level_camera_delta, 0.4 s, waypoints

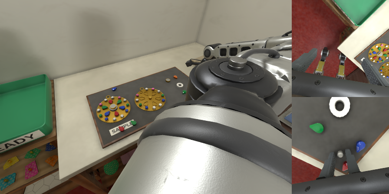R 284 443 502, 0 100 0, 26 0 97, 26. L -359 162 141, 0 100 0, 50 0 87, 110. Base. Head -60 45. Camera 1251, 0 71 71, 100 0 0

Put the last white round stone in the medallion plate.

R500501500500500500474 B500500500 E500500
